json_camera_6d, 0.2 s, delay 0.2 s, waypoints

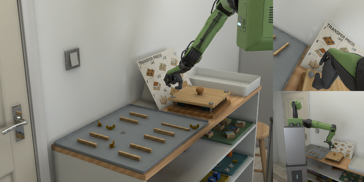R 187 -11 2095, 0 93 36, -70 -26 67, 18, tips 17 24 106, 17 69 107, 6 44 74, -10 40 66. Base. Camera 766, -2 -95 -31
{"arm": {"position": [0.187, -0.011, 2.095], "rotation": [-0.716, 0.249, -0.652, -0.698, -0.256, 0.669], "gripper": 0.018, "thumb": [0.017, 0.024, 0.106], "index": [0.017, 0.069, 0.107], "middle": [0.006, 0.044, 0.074], "ring": [-0.010, 0.040, 0.066]}, "base": [0.000, 0.000, 0.000]}

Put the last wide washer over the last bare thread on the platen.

{"arm": {"position": [0.187, -0.013, 2.093], "rotation": [-0.717, 0.251, -0.651, -0.697, -0.253, 0.671], "gripper": 0.018, "thumb": [0.017, 0.024, 0.106], "index": [0.017, 0.069, 0.107], "middle": [0.006, 0.044, 0.073], "ring": [-0.010, 0.041, 0.065]}, "base": [0.000, 0.000, 0.000]}
